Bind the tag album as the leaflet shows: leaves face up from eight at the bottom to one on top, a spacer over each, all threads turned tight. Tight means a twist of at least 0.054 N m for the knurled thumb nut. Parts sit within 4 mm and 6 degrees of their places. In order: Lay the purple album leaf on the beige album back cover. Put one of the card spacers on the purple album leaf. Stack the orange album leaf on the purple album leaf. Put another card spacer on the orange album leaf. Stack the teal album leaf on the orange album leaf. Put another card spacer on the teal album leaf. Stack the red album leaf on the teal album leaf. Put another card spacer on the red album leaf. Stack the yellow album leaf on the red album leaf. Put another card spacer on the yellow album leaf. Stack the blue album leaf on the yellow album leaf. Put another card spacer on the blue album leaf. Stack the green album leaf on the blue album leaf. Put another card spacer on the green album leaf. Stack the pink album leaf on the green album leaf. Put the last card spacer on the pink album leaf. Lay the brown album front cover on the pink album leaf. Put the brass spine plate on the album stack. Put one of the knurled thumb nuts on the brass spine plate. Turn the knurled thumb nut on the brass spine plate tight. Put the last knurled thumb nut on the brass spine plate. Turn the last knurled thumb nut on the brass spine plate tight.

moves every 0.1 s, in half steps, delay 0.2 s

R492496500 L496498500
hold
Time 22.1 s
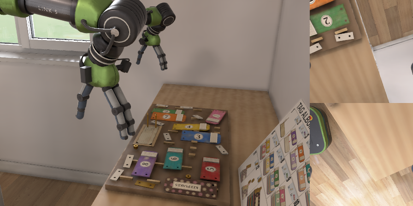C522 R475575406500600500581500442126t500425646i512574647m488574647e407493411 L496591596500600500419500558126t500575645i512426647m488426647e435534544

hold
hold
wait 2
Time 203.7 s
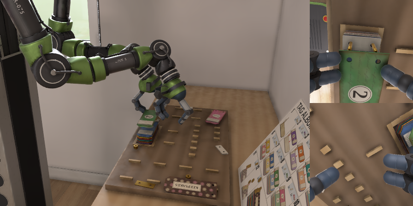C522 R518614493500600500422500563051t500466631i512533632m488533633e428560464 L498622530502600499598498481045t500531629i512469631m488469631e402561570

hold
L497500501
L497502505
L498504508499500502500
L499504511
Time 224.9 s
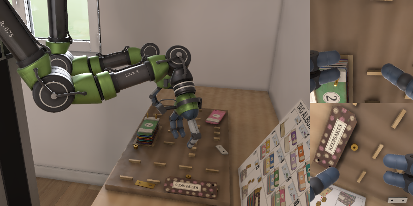C522 R525611451500600500462500592051t500465631i512533632m488533633e437568441 L518622543501600500597499475046t500531632i512468634m488468633e412577536

L667494592500516500500i500497499
L667494592500516500500
L663498590501516498500
L649512582501514498500
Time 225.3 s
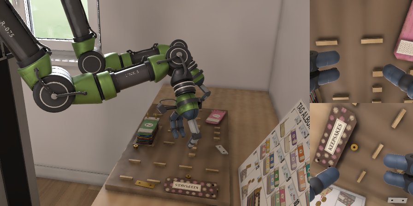C522 R525611451500600500462500592051t500465631i512533632m488533633e437568441 L544623557500600499594499467050t500534631i512467633m488467633e440575542

L630528570501512498500
L595534552
L564532533501506498500
L532522517
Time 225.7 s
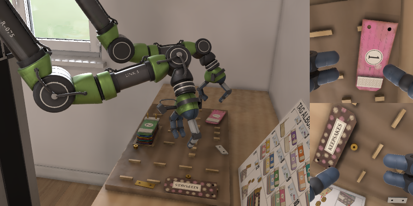C522 R526611451500600500462500592051t500465631i512533632m488533633e437568441 L568625570500600499592500460050t500534631i512467632m488467633e466564551

L512512506
hold
hold
hold
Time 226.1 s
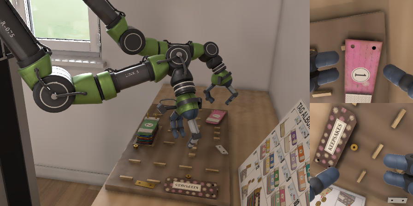C522 R525611451500600500462500592051t500465631i512533632m488533633e437568441 L574629573500600499591500458050t500534631i512467632m488467633e476556555

hold
L496502498
L496508498499500497500
L496522498499498497500
L496534498
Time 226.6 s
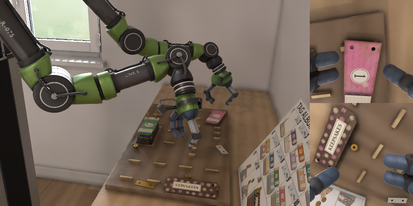C522 R525611451500600500462500592051t500465631i512533632m488533633e437568441 L574629573501600499591499458050t500534631i512467632m488467633e476556555

L497544496
L497546496
L497540496
L496528498
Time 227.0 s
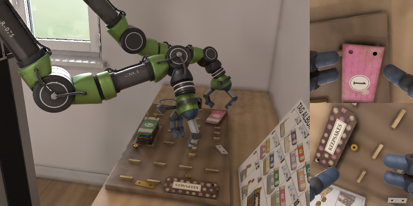C522 R525611451500600500462500592051t500465631i512533632m488533633e437568441 L574635573502600499591498459050t500534631i512467632m488467633e477555555

hold
hold
hold
Lt500496498i500504499m500504498
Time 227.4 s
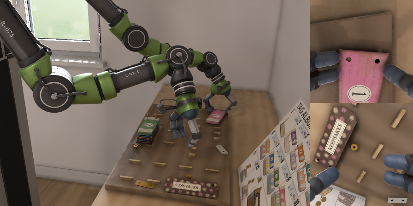C522 R525611451500600500462500592051t500465631i512533632m488533633e437568441 L574639573501600499591498459050t500534631i512467632m488467633e479553556

Lt500495498i500505499m500505498
hold
Lt500499500i500501500m500499500
Lt500496499i500503499m500501499
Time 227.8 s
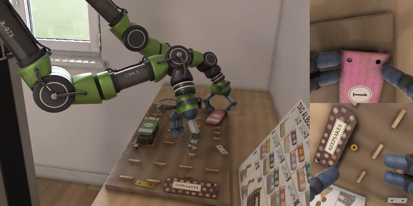C522 R525611451500600500462500592051t500465631i512533632m488533633e437568441 L574640573502600499591498459045t500531630i512469631m488469631e479553556

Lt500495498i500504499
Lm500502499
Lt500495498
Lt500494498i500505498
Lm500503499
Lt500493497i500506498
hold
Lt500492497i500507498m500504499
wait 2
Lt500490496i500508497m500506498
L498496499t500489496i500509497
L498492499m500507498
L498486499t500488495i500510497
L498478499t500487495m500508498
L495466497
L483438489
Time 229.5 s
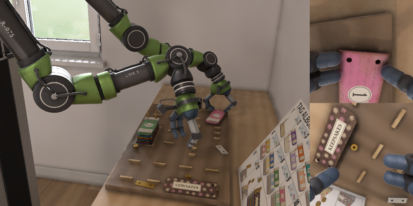C522 R525611451500600500462500592051t500465631i512533632m488533633e437568441 L574639573502600499591498459045t500531629i512469631m488469630e479553556

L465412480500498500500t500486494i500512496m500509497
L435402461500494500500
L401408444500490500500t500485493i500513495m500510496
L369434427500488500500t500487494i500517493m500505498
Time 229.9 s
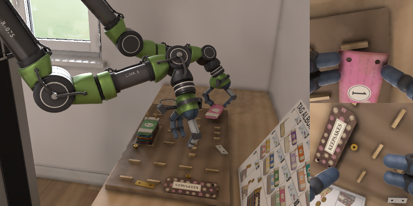C522 R525611451500600500462500592051t500465631i512533632m488533633e437568441 L572630572502600499591498459042t500529629i512468631m488473629e474558554

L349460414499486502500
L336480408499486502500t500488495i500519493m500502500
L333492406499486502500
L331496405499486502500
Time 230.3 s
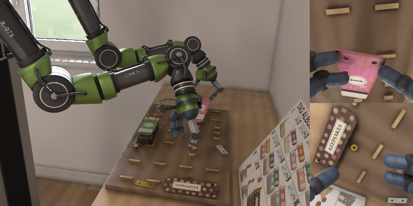C522 R525611451500600500462500592051t500465631i512533632m488533633e437568441 L553620561502600499594497465038t500528628i512466632m488480627e454570546

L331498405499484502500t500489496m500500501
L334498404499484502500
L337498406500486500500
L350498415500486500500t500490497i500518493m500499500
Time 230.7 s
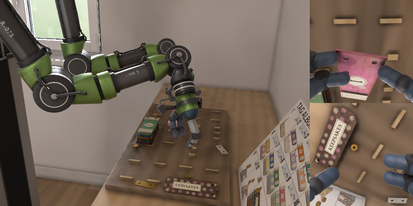C522 R525611451500600500462500592051t500465631i512533632m488533633e437568441 L527620547502600499596498473038t500528628i512466632m488480628e428577538

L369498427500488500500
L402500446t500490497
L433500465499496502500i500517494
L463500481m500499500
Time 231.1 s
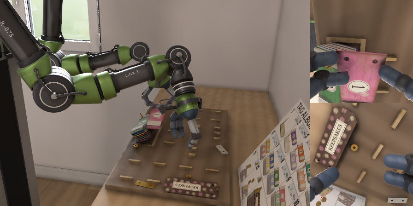C522 R525611451500600500462500592051t500465631i512533632m488533633e437568441 L505619534503600500598497480038t500528629i512466632m488479628e402576536

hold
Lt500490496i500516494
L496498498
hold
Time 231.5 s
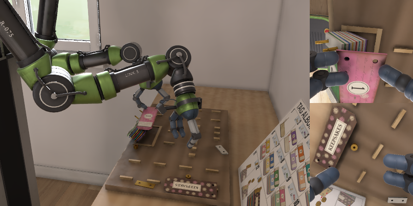C522 R525611451500600500462500592051t500465631i512533632m488533633e437568441 L499620531502600500598498481039t500528629i512467632m488479628e394574538

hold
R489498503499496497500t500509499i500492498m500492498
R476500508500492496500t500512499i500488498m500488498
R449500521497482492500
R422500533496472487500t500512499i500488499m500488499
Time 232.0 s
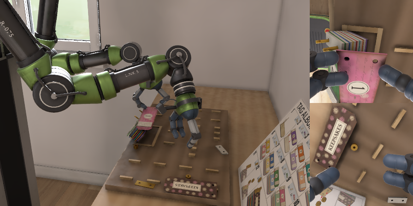C522 R525611451500600500462500592047t500467631i512532632m488532632e437568441 L498619531502600499598498481039t500528629i512467632m488478628e394574538

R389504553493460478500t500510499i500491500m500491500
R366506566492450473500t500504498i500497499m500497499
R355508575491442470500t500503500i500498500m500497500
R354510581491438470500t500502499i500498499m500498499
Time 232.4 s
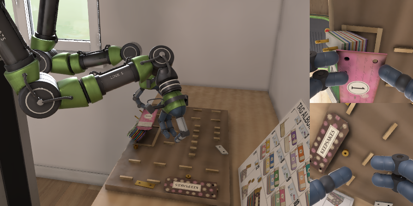C522 R516612456507600498450505587018t500482630i512517631m488518631e425573439 L499620531502600499598498481039t500528629i512467632m488478628e394574538

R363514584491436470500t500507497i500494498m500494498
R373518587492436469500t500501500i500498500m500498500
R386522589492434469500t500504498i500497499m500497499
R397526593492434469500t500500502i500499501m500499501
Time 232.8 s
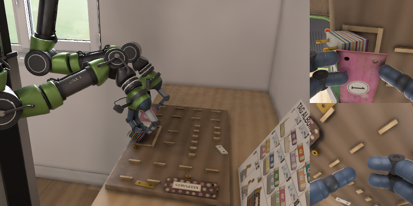C522 R494613468523597497428519567011t500486628i512514630m488514630e401577430 L498619531502600499598498481039t500528629i512467632m488478628e394574538

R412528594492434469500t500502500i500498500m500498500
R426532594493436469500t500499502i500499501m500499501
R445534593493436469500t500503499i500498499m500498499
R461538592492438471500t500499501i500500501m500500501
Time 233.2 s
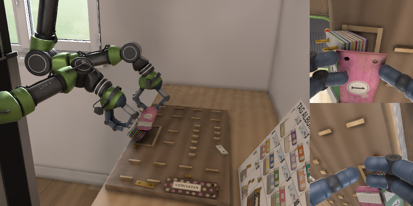C522 R479617482540592503415536537006t500488628i512512630m488512630e391576418 L498619531502600499598498481039t500528629i512467632m488478628e394574538

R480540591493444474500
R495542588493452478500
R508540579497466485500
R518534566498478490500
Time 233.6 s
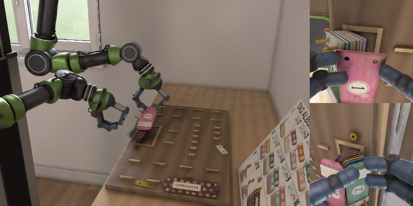C522 R472622499552584515415552504006t500488629i512511630m488511631e392576414 L498619531502600499598498481039t500528629i512467632m488478628e394574538

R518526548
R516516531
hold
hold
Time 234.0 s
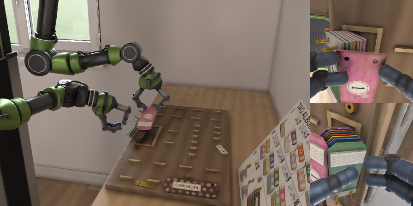C522 R474627508555581520418557493007t500488629i512511631m488511631e394577419 L498619531502600499598498481039t500528629i512467632m488478628e394574538

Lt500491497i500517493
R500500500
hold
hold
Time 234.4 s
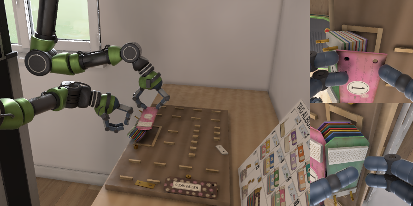C522 R475628510555581520418557493007t500488629i512511631m488511631e395577420 L498619531502600499598498481039t500528629i512467631m488478628e394574538

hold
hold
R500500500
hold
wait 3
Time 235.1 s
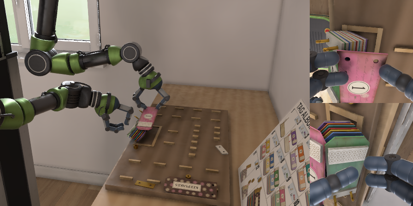C522 R476629510555581520418557493007t500488629i512511631m488511631e395577421 L498619531502600499598498481039t500529630i512467631m488478628e394574538

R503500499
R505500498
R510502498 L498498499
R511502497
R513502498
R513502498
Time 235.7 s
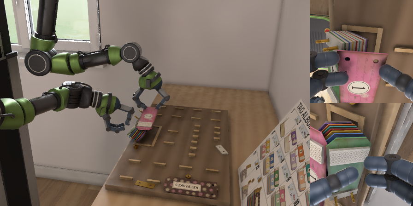C522 R477629510555581520418557493007t500488629i512511631m488511631e395577421 L498619531502600499598498481039t500529630i512467631m488478628e394574538

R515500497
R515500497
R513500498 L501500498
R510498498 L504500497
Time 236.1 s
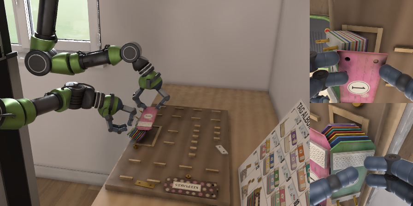C522 R479629510555581520418557493007t500488629i512511631m488511631e395577422 L498619531502600499598498481039t500529630i512467631m488478628e394574538

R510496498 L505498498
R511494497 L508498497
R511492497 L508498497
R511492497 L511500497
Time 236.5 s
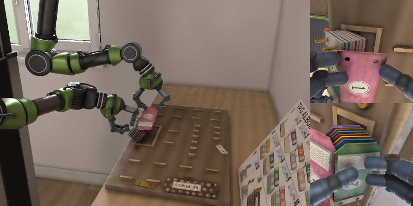C522 R481629509555581520418557493007t500488629i512511631m488511631e395577423 L499619531502600499598498481039t500529630i512467631m488478628e395574538

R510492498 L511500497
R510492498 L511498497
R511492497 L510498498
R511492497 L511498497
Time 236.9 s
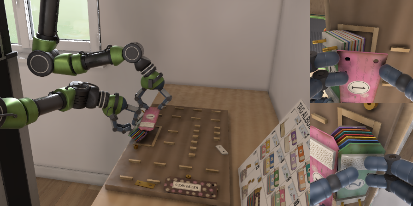C522 R483628509555581520418557493007t500488629i512511631m488511631e395577423 L501619530502600499598498481039t500529630i512467631m488478628e397575538

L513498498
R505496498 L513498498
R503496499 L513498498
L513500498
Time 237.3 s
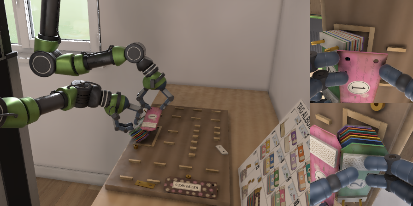C522 R485627509555581520418557493007t500488629i512511631m488511631e395577423 L503619530502600499598498481039t500529630i512467631m488478628e399575538

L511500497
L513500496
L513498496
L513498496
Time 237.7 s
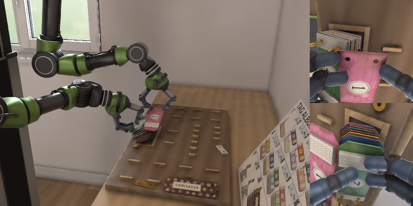C522 R485627509555581520418557493007t500488629i512511631m488511631e396577424 L505619530502600499598498481039t500529630i512467631m488478628e401576538

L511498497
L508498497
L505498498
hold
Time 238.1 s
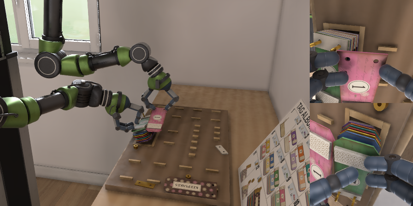C522 R485627509555581520418557493007t500488629i512511631m488511631e396577424 L507619529502600499598498481039t500529630i512467631m488478628e403576538

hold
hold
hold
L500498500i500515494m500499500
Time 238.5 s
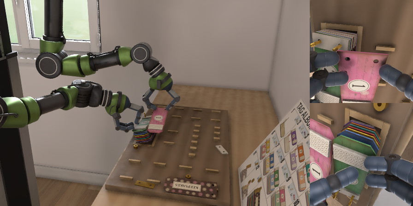C522 R485627509555581520418557493007t500488629i512511631m488511631e396577424 L508619529502600499598498481039t500529630i512467631m488478628e404576538

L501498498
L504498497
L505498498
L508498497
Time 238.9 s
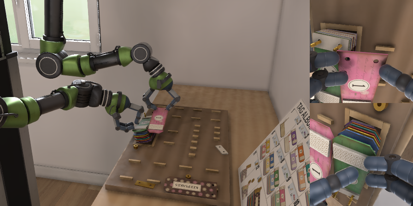C522 R485627509555581520418557493007t500488629i512511631m488511631e396577424 L508619529502600499598498481040t500529630i512467631m488478628e405576538

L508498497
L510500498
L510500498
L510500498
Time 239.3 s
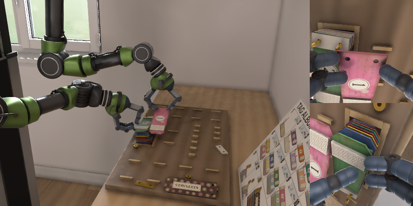C522 R485627509555581520418557493007t500488629i512511631m488511631e396577424 L510619529502600499598498481040t500529630i512467631m488478628e406576538

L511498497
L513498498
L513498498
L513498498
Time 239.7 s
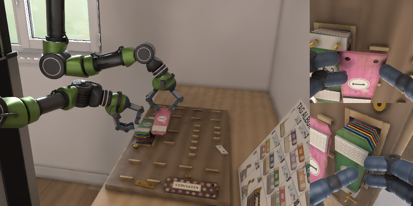C522 R485627509555581520418557493007t500488629i512511631m488511631e396577424 L512619528502600499598498481040t500529630i512467631m488478628e408577538

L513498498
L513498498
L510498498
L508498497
